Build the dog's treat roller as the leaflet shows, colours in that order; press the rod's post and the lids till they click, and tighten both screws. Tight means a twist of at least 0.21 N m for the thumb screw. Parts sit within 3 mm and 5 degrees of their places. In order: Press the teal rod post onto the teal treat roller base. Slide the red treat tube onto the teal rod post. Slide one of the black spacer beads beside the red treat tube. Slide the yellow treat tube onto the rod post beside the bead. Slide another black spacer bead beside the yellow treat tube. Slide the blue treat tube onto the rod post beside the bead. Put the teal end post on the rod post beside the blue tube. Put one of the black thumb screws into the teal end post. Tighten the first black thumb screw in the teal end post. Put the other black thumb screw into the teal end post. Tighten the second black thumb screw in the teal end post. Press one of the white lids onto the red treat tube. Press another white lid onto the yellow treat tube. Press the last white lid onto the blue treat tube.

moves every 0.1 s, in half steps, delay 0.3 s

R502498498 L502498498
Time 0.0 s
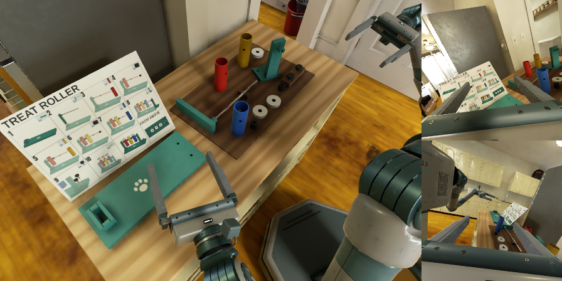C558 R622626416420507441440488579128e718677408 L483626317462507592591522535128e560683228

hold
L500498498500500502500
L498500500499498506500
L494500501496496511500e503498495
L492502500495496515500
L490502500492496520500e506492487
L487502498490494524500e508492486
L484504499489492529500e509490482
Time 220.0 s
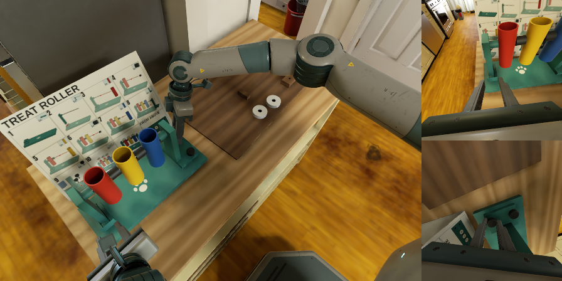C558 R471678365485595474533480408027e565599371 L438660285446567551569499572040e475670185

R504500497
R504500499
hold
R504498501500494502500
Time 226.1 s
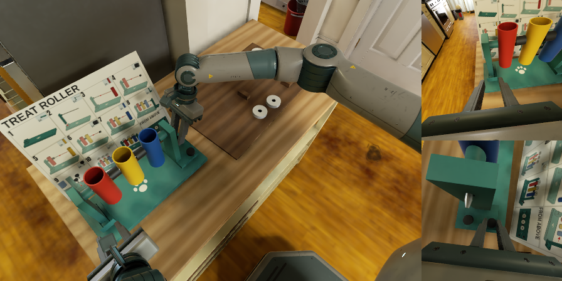C558 R472679365479596479430500571026e571608375 L438660285446567552569499572040e475670185

hold
hold
hold
R504498499500502500514
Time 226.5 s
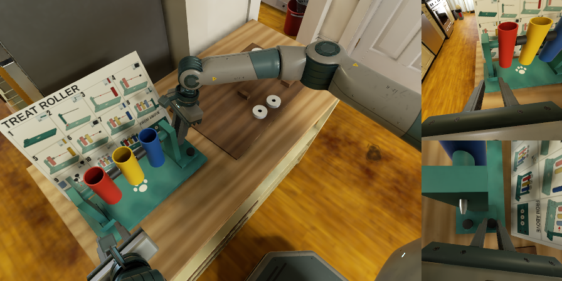C558 R471679365476596483441500581025e573607376 L438660285447567551569499572040e475670185

hold
hold
hold
hold
hold
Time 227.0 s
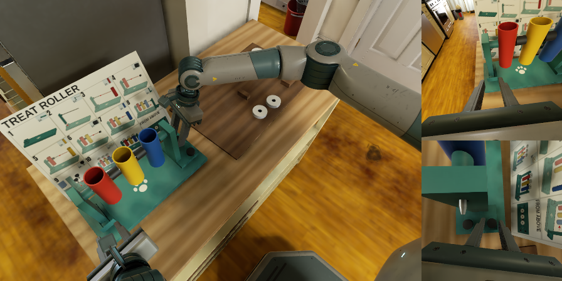C558 R472679364476596483441500581039e573607377 L438660285446567551569499572040e475670185

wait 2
R509472504e500484502
R518448511500502500503e516466511
R541434523499506504500
R565444532498512509507
R589466542495520515500
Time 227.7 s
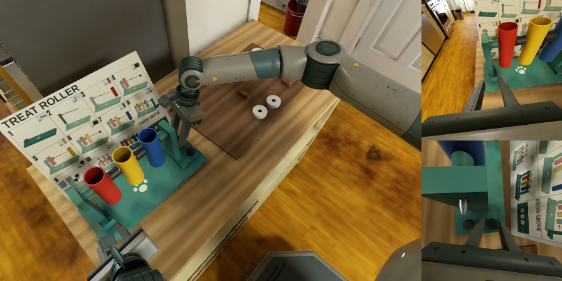C558 R472678365476596483442500581039e573606377 L438660285446567551569499572040e475669185

R603490548493526518505
R611506550494528520500
R611510550494528520505
R611512550494528520500
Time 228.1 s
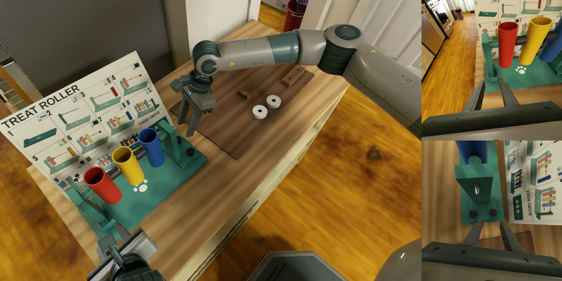C558 R481668370470594484448498585048e587600385 L438660285447567552569499572040e475670185

R611512550494528520505
R611510550494528522500
R611510550494528522505e651520504
R611510550494530522500e648516495
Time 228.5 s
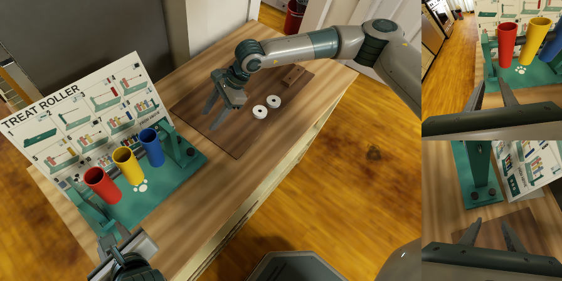C558 R501670379456589488464495593058e615604395 L438660285447567552569499572040e475670185

R611510550492530520505e644514485
R613512550494528520500e642510477
R612508552494528522505
R614510552494528522500
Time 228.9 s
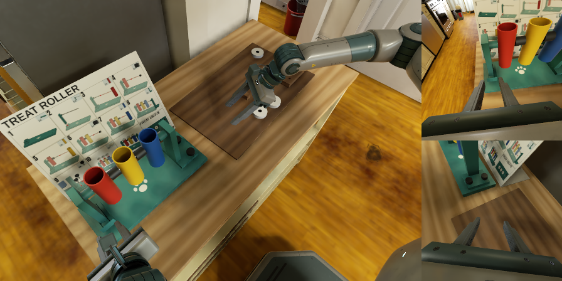C558 R520672389443582494482495598068e644607396 L438660285446567552569499572040e475669185

R605508549494528520500
R573506533496520513500
R535502514
hold
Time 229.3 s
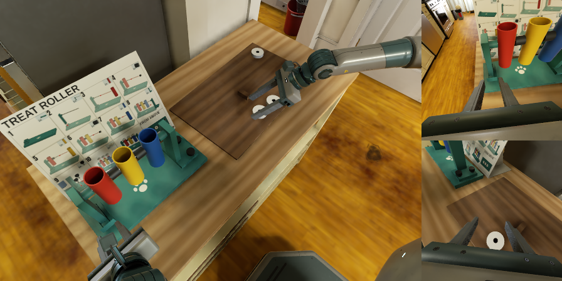C558 R540674398432574502501498600078e670609391 L439660285447567552569499572040e475670185

R500498498
hold
R500500498500500500494
R496516499
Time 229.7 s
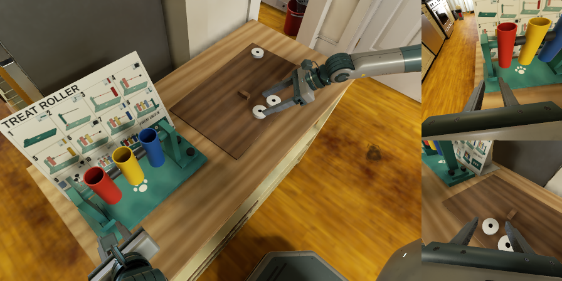C558 R550675403429570507510500600078e680609387 L439660285446567551569500572040e475670185

R487534498500498500496
R484544499
R484544501
R487534498
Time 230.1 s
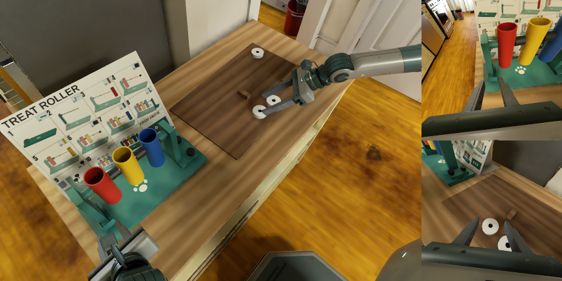C558 R549677403429570507510500600068e679610388 L439660285446567551569499572040e475670185

R492524500
R496510499
hold
hold
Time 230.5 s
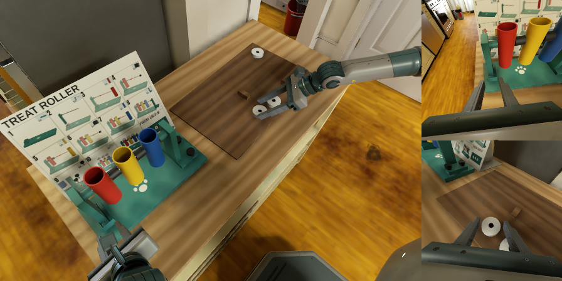C558 R546684403429570506509500600068e676612389 L438660285446567551569499572040e475670185

hold
R502498498500500500460
R502498498500500500460
R502498498500500500460
R500498498500500500490
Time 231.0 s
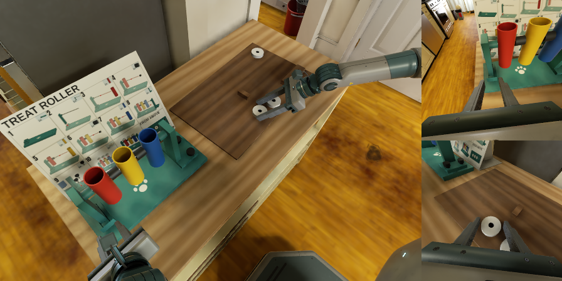C558 R546685403429570506509500600068e675613389 L438660285446567551569499572040e475670185

R500498498500500500490
R500498498500500500490
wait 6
R499498496
hold
hold
hold
R500476498
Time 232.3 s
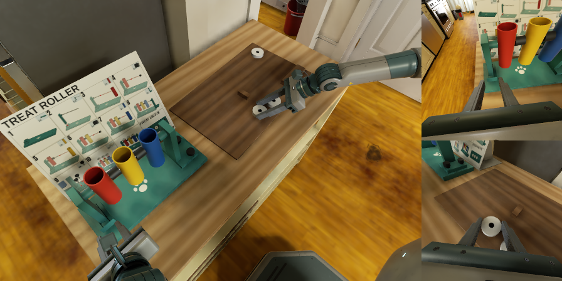C558 R546685403429570506509500600056e675613389 L438660285446567551569499572040e475670185

R497452494
R485422485e497474505
R470406469e479474510
R446406449500498500500e461476518
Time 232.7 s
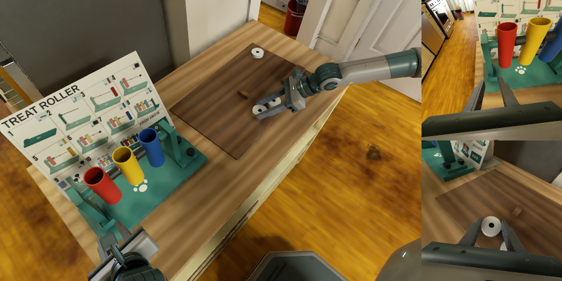C558 R545682403429570506509500600056e675612389 L438660285446567551569500572040e475670185

R426416433
R415426425500496500500
R412428421
R411430419500496500500
